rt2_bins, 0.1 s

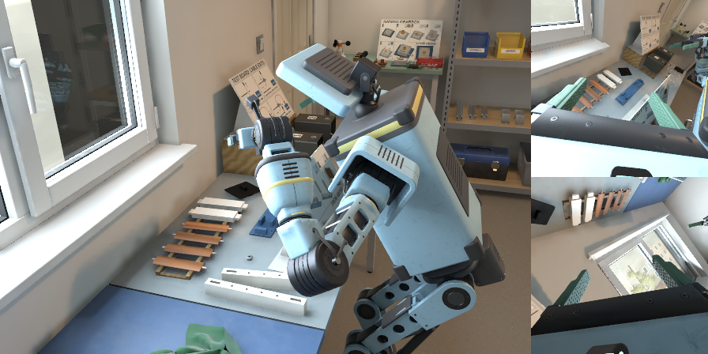R 382 -298 390, 59 73 -36, -59 69 42, 110. L 379 263 453, 53 -75 -39, -82 -58 0, 110. Base. Camera -81 1416 914, 32 -85 -42, -94 -34 -3

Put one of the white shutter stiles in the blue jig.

0 129 130 128 132 133 130 93 132 129 126 128 132 128 93 128 128 128
